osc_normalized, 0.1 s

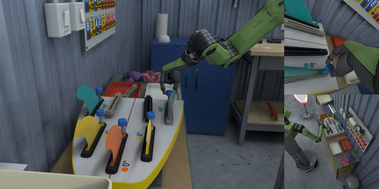R 420 -451 158, 0 -4 -100, 8 -100 4, 2, tips 2 35 125, 29 60 126, 7 44 72, -10 41 64. Base. Camera 1128 84 485, -67 -64 -36, -70 72 1

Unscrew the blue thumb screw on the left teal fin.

[0.000, 0.000, 0.000, 0.000, 0.000, 0.000, 0.90, -0.007, -0.005, 0.001, 0.011, 0.005, 0.001, 0.000, 0.000, 0.000, 0.000, 0.000, 0.000, 0.000, 0.000, 0.000]
